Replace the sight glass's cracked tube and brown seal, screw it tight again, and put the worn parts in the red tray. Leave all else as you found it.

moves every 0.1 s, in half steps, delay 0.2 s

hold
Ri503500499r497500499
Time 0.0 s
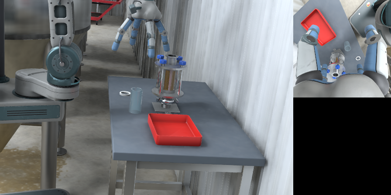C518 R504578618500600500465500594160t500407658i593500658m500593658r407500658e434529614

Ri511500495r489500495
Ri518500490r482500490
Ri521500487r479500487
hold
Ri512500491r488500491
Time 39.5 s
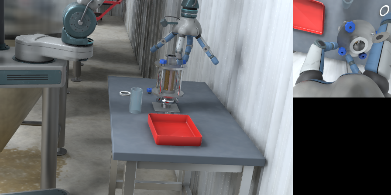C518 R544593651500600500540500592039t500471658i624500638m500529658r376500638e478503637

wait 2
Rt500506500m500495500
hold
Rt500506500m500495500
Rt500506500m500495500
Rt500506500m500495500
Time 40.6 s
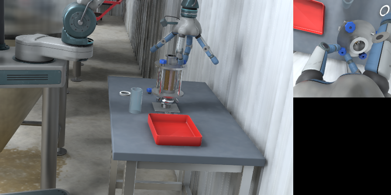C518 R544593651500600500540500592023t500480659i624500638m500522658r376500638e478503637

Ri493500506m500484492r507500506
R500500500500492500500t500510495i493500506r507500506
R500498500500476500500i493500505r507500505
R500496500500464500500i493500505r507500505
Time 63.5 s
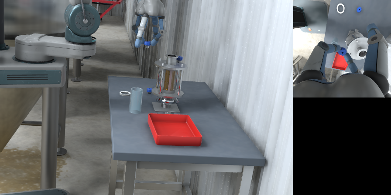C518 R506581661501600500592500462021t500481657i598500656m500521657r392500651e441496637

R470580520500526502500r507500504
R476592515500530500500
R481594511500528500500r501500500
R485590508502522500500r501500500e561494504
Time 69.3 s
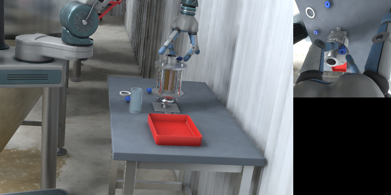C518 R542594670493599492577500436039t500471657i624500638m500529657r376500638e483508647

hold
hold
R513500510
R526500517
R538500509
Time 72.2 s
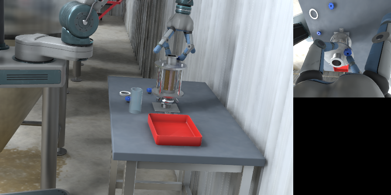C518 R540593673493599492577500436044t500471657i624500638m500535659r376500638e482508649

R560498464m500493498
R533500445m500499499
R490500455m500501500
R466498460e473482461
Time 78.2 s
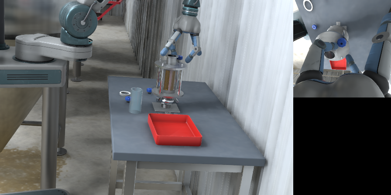C518 R543593662493599492577500437038t500472657i624500638m500529658r376500638e483508643

R452498553t500499500
R490498548t500498501
R525500539
R534502546
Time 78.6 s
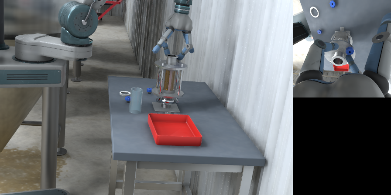C518 R537593670493599491577500436041t500472657i624500638m500532658r376500638e480506646

R538502529m500493498
R556500484m500492498
R550500451m500496499
R512502450m500500499
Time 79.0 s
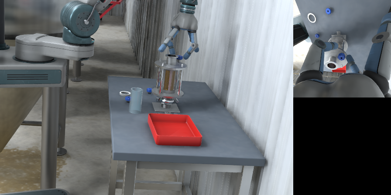C518 R545593675493599492578500437039t500471658i624500638m500529658r376500638e486511651

R477500461m500501500
R466500454t500502499
R461500467
R443500512t500506498
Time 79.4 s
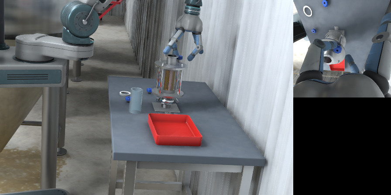C518 R544593666493599492578500437044t500466659i624500638m500529657r376500638e484509646

R450500547
R489498552t500501500e503508520
R525500539t500499500
R534502546
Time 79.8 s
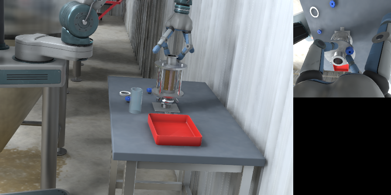C518 R537593671493599491577500436042t500471657i624500638m500533658r376500638e480506646

R538502531m500494498
R557500486m500493498
R550500449m500496499
R509502448m500499500
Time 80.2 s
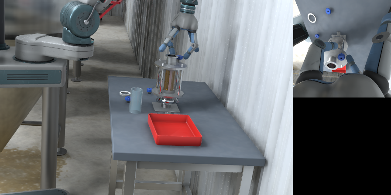C518 R546593675493599491578500437040t500470657i624500638m500529657r376500638e487511651

R475498461m500501500
R468498454t500502500
R475502465502496498500
R477502495506486497500t500503500
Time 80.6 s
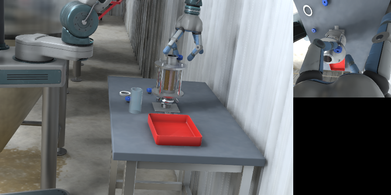C518 R544592666493599492578500437042t500468658i624500638m500529657r376500638e484509645

R479500525507476495500
R490498532507474495500
R501500524507474495500
R506500515509474495500t500499500
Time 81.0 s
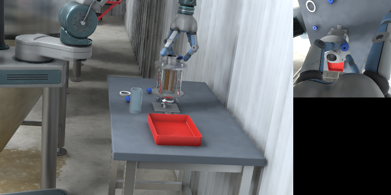C518 R541593667497600496585500448039t500471658i624500638m500529657r376500638e480506643

R505500509508480497500
hold
R502500500502498500500
hold
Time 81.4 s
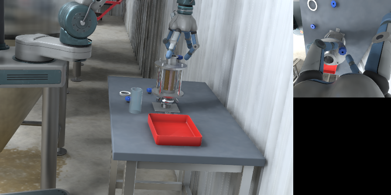C518 R542593670500600500592500460040t500470658i624500638m500529657r376500638e479506642

hold
hold
R500500502
hold
hold
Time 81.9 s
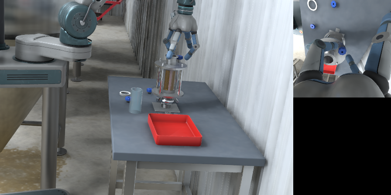C518 R542593670500600501592500460040t500470658i624500638m500529657r376500638e479506641

hold
Rt500506500m500496501
hold
Rt500506500m500495500
Rt500506500m500494500
Rt500506500m500494500
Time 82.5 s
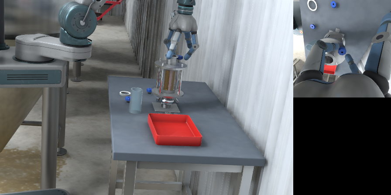C518 R542593670500600501592500460030t500476658i624500638m500526658r376500638e479506641

Rt500506500m500494500
Rt500502499m500498499
Rt500505497i499500501m500493496r501500501
Rt500508495i496500504m500487493r504500504
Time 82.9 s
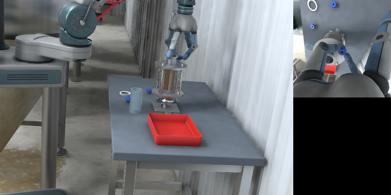C518 R542593670500600501592500460022t500480658i624500638m500522658r376500638e479506641

Rt500511495i493500506m500483492r507500506
R500498500500492500500t500510495i493500506r507500506
R500498500500476500500i493500505m500485493r507500505
R500498500500464500500i493500505r507500505
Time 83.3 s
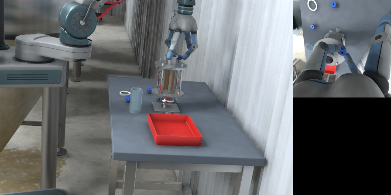C518 R542593670500600501593500462020t500481657i618500643m500521657r382500643e479506641

R500498500500462500500i493500505r507500505
R500490500500470500500t500509496i493500505r507500505
R500478500i493500505r507500505
R498466500500496500500i493500504r506500504
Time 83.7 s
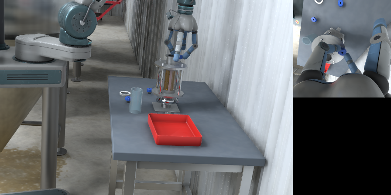C518 R542592670500600501599500486020t500482657i610500649m500521657r390500649e479506641

R497454504i497500502r503500502
R488452520500498500500i498500501r500500499
R475460540500496500500i498500501r499500499
R460478562500494500500i499500500r501500500
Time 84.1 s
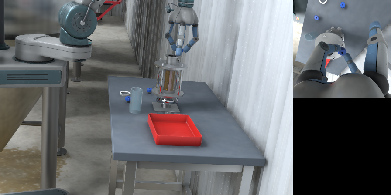C518 R541583671500600501599500488020t500482657i604500653m500521657r395500653e477504641

R448494581500492500500i498500501r505500503
R444510592498492500500e484500532
R442522594500492500500i497500502r504500502e489502536
R441530590500492500500e489502540
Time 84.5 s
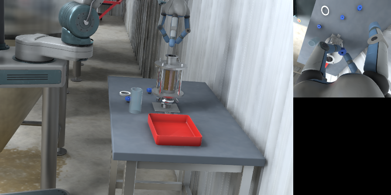C518 R531581687500600500600500493020t500482657i602500654m500521657r398500654e473503647

R441536590500492502500
R443542590500492502500i501500499m500484492r502500501
R445548588502492500500
R446554584502492500500
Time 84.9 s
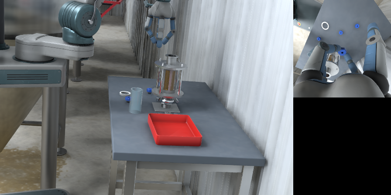C518 R519589706500600500600500499020t500481657i600500655m500521657r400500655e471504656

R448560581500492500500i498500501r501500500
R452566577500492500500
R455574572502492500500
R458580564502492500500
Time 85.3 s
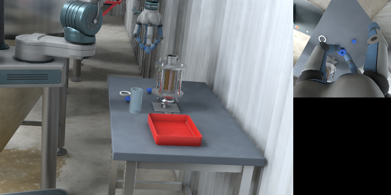C518 R509601723500600500600500505020t500481657i600500655m500521657r402500656e471507669

R463588555502492500500
R472594546502492500500
R480598533502492500500e510548549
R488592518500494500500e511548539
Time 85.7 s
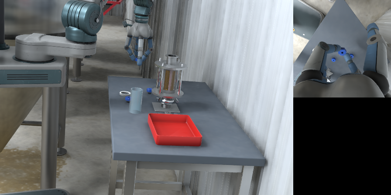C518 R501619735500600500599500510020t500481657i599500656m500521657r402500656e472514682

R495580507
R500558502502498500500
R502540500
R502522498
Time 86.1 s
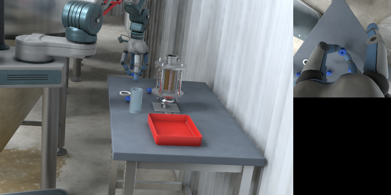C518 R499636738499600500599501513020t500481657i599500656m500521657r402500656e474523690

R500508500
hold
hold
Rt500508496i499500500m500485492
